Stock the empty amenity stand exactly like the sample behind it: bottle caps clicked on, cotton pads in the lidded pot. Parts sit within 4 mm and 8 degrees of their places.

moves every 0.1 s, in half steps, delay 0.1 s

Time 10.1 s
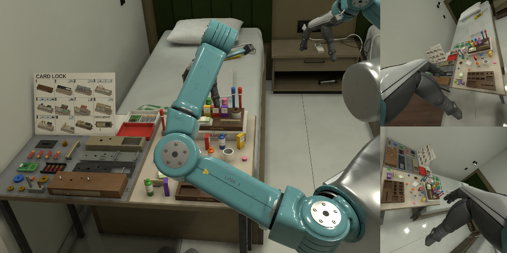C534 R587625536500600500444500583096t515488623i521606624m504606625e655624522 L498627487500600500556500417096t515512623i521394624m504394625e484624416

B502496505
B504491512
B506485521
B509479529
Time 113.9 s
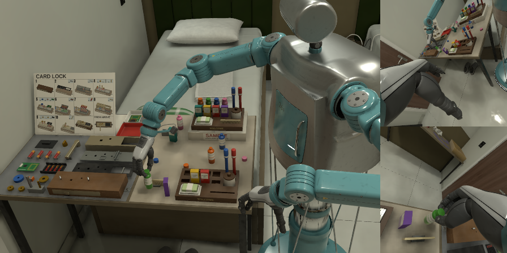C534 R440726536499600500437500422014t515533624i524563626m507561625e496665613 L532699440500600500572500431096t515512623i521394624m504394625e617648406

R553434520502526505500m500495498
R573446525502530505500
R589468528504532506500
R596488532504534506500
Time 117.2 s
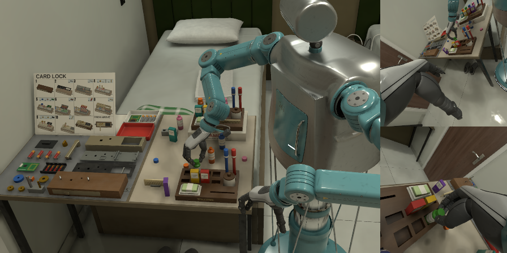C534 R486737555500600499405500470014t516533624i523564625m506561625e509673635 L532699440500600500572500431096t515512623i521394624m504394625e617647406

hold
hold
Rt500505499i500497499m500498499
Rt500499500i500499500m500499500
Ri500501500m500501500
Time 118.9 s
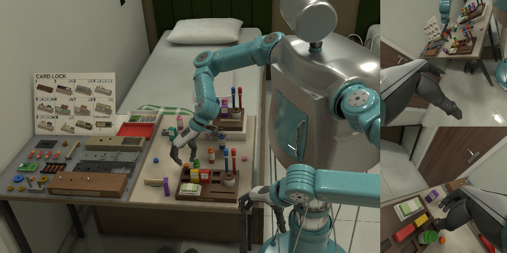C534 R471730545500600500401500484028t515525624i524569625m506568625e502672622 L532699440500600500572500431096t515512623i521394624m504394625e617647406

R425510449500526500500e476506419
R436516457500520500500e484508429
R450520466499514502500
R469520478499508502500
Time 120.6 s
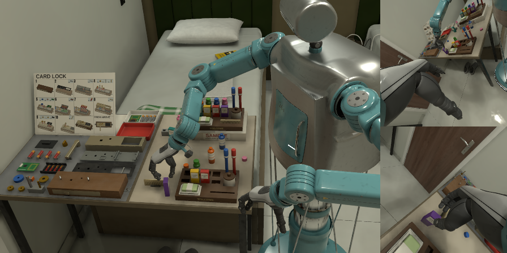C534 R455736535500600500400500501029t515525624i524569625m506568625e498675605 L532699440500600500572500431096t515512623i521394624m504394625e617647406

R500526500
R500530500t500503500i500498500m500498500
R500528500t500505500i500495500m500495500
R500520500t500505500
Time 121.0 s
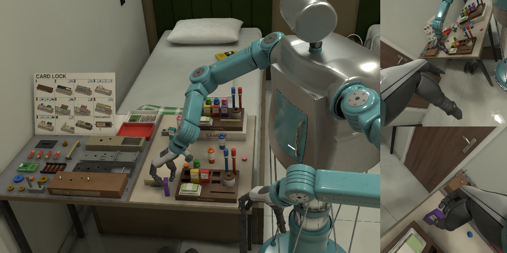C534 R455742535500600500400500501024t515527624i524567625m506566625e499677604 L532699440500600500572500431096t515512623i521394624m504394625e617647406

R500512500t500505500i500495500m500495500
Rt500504500i500495500m500495500
Rt500504500i500495500m500495500
Rt500499500i500495500m501500500
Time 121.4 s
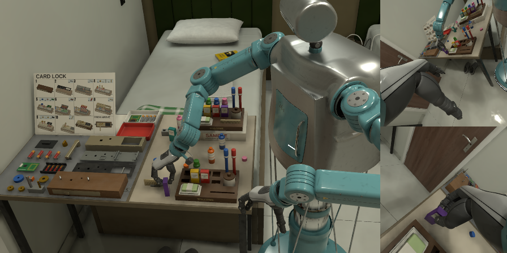C534 R455743535500600500400500501015t515531625i524561626m506561626e499678604 L532699440500600500572500431096t515512623i521394624m504394625e617647406

Rt500504498i499499499m500499499
Rt500506498
R500498500t500507498i499499499m500497499
R500490500t500506499
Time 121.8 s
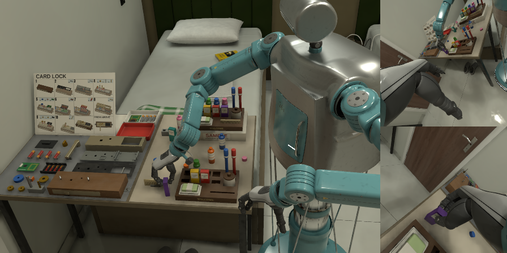C534 R455743535500600500400500501015t515531624i524561625m506561625e499678604 L532699440500600500572500431096t515512623i521394624m504394625e617647406

R503478499
R509464500500498500500t500505499
R520452501503492499500e489472517
R532446503504482497500
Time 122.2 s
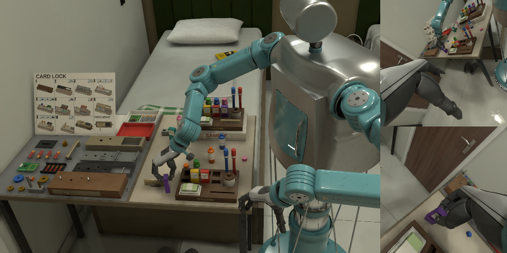C534 R457736535500600500400500498014t515532624i524561625m507561625e498675606 L532699440500600500572500431096t515512623i521394624m504394625e617648406

R541448503504472496500
R544454502504468496500
R544460502504466496500
R545464500504464496500
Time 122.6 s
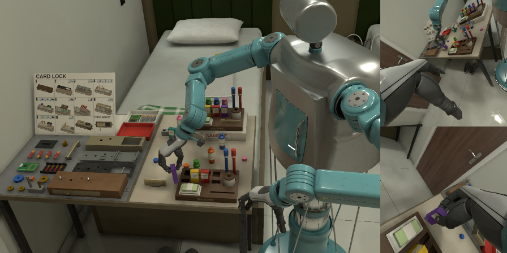C534 R467726535502600504403503476014t515532624i524561625m507561625e497669613 L532699440500600500572500431096t515512623i521394624m504394625e617648406

R545466500505462494500
R547470501505464494500
R548472502506464496500e499474520
R550474503506464496500
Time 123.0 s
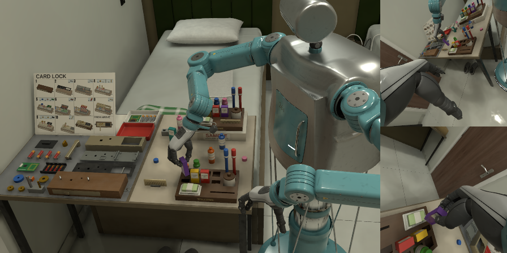C534 R478719536503600509415507448014t515532624i524561625m507561625e497664617 L532699440500600500572500431096t515512623i521394624m504394625e617647406

R551476501506464496500
R551478501506464496500
R553480502505464498500
R555486503505464498500
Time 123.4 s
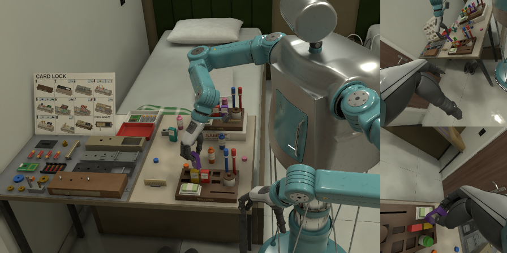C534 R488715536502599513429511430014t515532624i524561625m507561625e497661620 L532699440500600500572500431096t515512623i521394624m504394625e617647406

R557492502507464499500
R555500501507464499500
R554510500507464499500
R544528502507464499500e499502497
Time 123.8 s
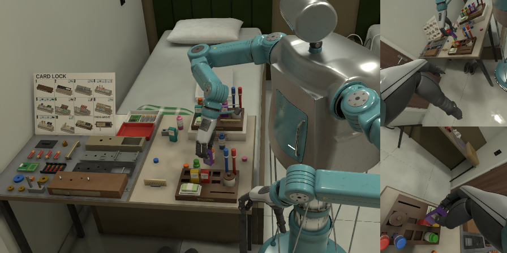C534 R499714537498598518450515415014t515532624i524561625m507561625e497660620 L532699440500600500572500431096t515512623i521394624m504394625e617647406

R533542501506464501500
R518554500504466500500
R507562499504468500500
R502562501504476500500
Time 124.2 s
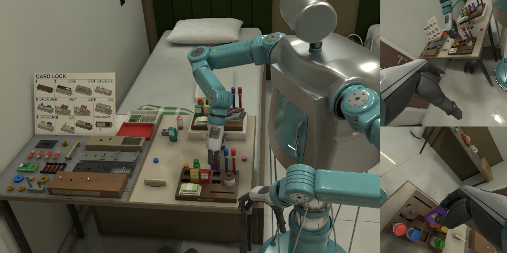C534 R504725537492597521473519405014t515532624i524561625m507561625e498664620 L532699440500600500572500431096t515512623i521394624m504394625e617648406

R502556501502484501500
R500544500
R500530500500496500500
R500514500
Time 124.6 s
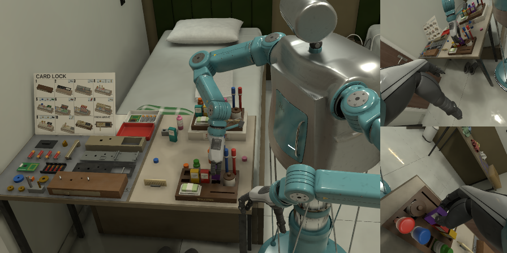C534 R504735537490597522481520404014t515532624i524561625m507561625e499668620 L532699440500600500572500431096t515512623i521394624m504394625e617648406

hold
hold
hold
R500502500497498501500
R500506500495494502500
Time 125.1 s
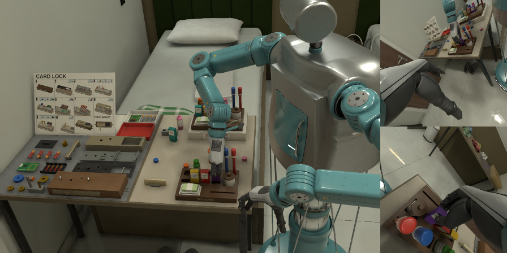C534 R504736537490597521482519404014t515532624i524561625m507561625e499669620 L532699440500600500572500431096t515512623i521394624m504394625e617648406

R500508500
R500508500
R501506498
R502504496
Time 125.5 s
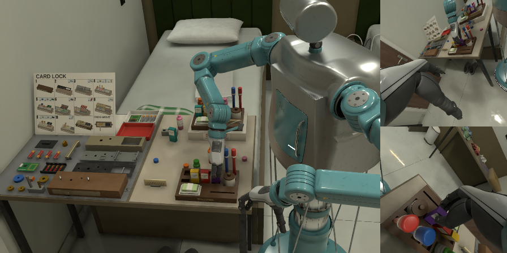C534 R504737536489598519484517403014t515532624i524561625m507561625e500669621 L532699440500600500572500431096t515512623i521394624m504394625e617648406

R504502497
R504502497
R500502500496500500500
R497506505490500497500
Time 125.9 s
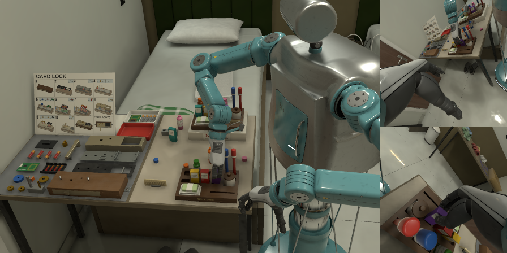C534 R504738536489598518484516403014t515532624i524561625m507561625e500670621 L532699440500600500572500431096t515512623i521394624m504394625e617648406

R494510513484500492500
R492512516478500489500
R490514520477500488500
R488512519478500489500
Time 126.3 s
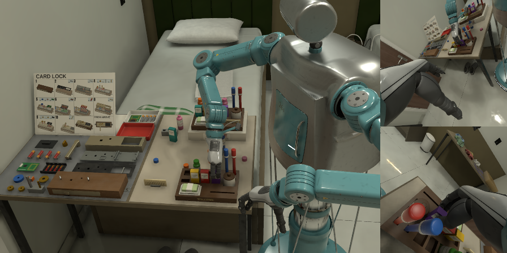C534 R503740539495600504484503401014t515532624i524561625m507561625e505670630 L532699440500600500572501431096t515512623i521394624m504394625e617648406

R494508513486500493500
hold
hold
hold
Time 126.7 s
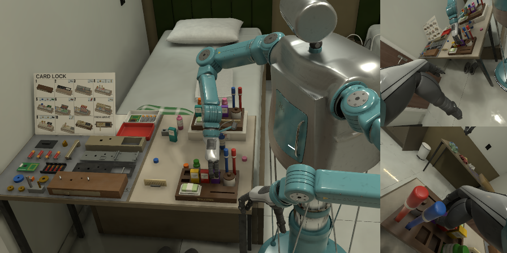C534 R502741540498600498484498401014t515532624i524561625m507561625e507670633 L532699440500600500572500431096t515512623i521394624m504394625e617648406

hold
Rt501503499
Rt500501500i500499500m500499500
R500500500500498500500t500499500i500501500m500501500
Rt500499500i500502500m500502500
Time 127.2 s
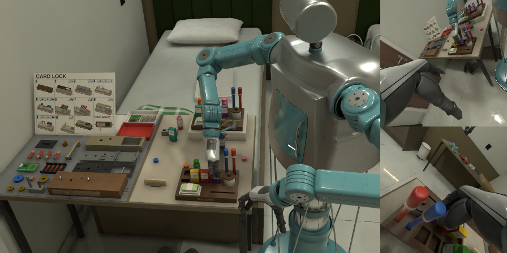C534 R502741540498600498485498401016t515530625i524562625m507561626e507670633 L532699440500600500572500431096t515512623i521394624m504394625e617648406

R500498500t500498500i500503500m500503500
R500496500t500501500i500500499m500499500
R500488500t500498500i500503500m500503500
R499480502500502500500m500503500e496484500
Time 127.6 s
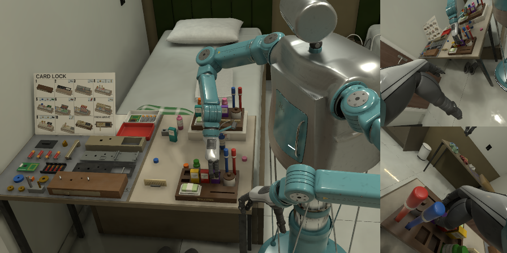C534 R502740540498600498485498401018t515530624i524563625m507563625e506669633 L532699440500600500572500431096t515512623i521394624m504394625e617648406

R496470507t500495500i500505501m500506500
R489462517i500504500
R478464540501502498500
R464474563
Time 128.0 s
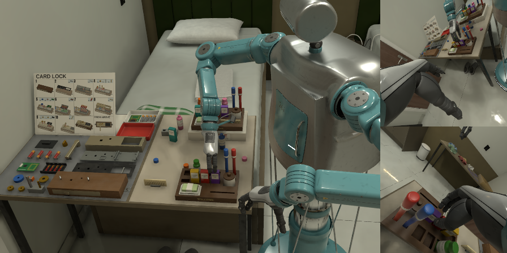C534 R500733544498600498484498401028t515525624i524568625m507569626e507663638 L532699440500600500572500431096t515512623i521394624m504394625e617647406

R455484582500506500500
R449490593500510500500
R448496597501512498500
R448500597501514498500
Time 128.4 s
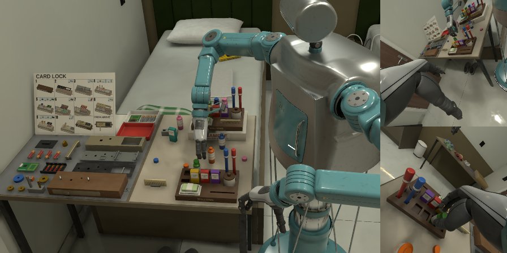C534 R490730563499600498478498403029t515525624i524569625m507569626e517655650 L532699440500600500572501431096t515512623i521394624m504394625e617647406

R447504599503514499500
R447506599503514499500
R447508599501514498500
R447508599500514500500
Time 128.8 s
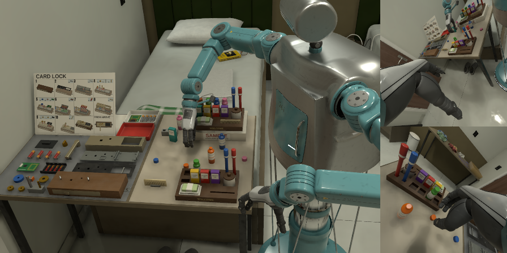C534 R479731584500600499467499405029t515525624i524569625m507569626e525652657 L532699440500600500572501431096t515512623i521394624m504394625e617647406

R445508598502514501500
R448510597503514499500
R447512594503514499500
R449512593500512500500
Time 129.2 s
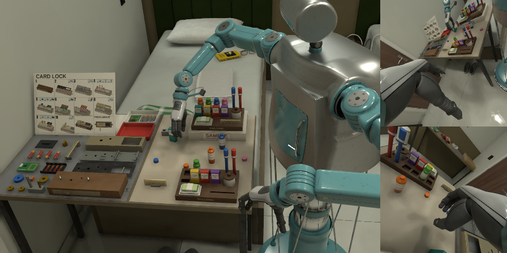C534 R466734607500600500457500410029t515525624i524569625m507569626e529652660 L532699440500600500572500431096t515512623i521394624m504394625e617647406

R454512584500508500500
R461510570502506501500
R474508547
R484504528e487498494
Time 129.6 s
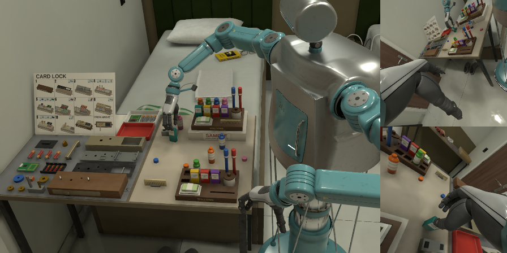C534 R459735620500600500453500412029t515525624i524569625m507569626e528653659 L532699440500600500572500431096t515512623i521394624m504394625e617647406

R494502513
hold
hold
hold
R500508500
